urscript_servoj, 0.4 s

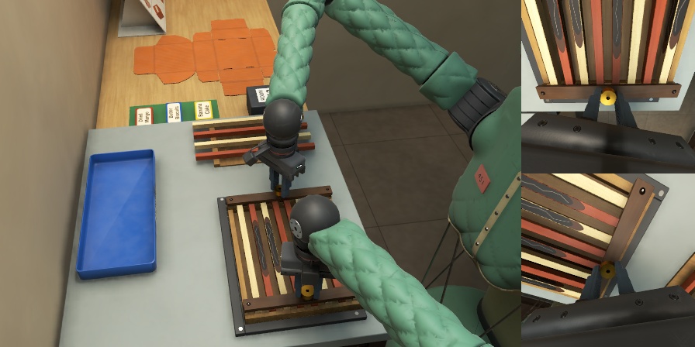R joints 125 40 -116 119 -68 76 37, 642 -118 64, 0 0 -100, 56 -83 0, 25. L joints 112 50 -101 120 -75 88 -37, 650 186 64, 0 0 -100, -96 27 0, 25. Torso joints 447. Camera 865 814 966, -14 -73 -67, -98 18 0
servoj([2.1750, 0.7050, -2.0174, 2.0833, -1.1954, 1.3338, 0.6407]) # right
rq_move(197) # right
servoj([1.9580, 0.8755, -1.7640, 2.0903, -1.3153, 1.5420, -0.6519]) # left
rq_move(197) # left
set_torso([0.447])

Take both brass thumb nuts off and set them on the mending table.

servoj([2.0959, 0.7292, -1.9227, 2.0826, -1.2351, 1.3982, -0.2344]) # right
rq_move(220) # right
servoj([2.0152, 0.8657, -1.8321, 2.0883, -1.2905, 1.5049, 0.2366]) # left
rq_move(220) # left
